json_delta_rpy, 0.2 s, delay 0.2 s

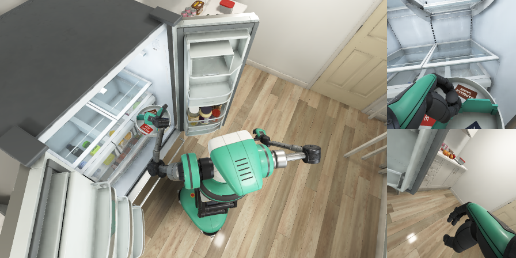R 350 -404 136, 17 -3 -98, 97 -17 18, 29, tips 15 25 124, 23 69 125, 7 69 126, -10 40 66, -22 39 60. L 447 390 448, 50 -13 -86, -42 -90 -11, 23, tips 15 -28 124, 23 -67 124, 6 -64 124, -10 -43 56, -22 -42 51. Base. Camera -319 283 1615, 47 -11 -87, -16 -99 4

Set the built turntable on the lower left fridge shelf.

{"left": {"position": {"x": -5.0, "y": 20.8, "z": 42.3}, "rotation": {"roll": 0.5, "pitch": -1.3, "yaw": 0.7}, "grip": 0.08}}
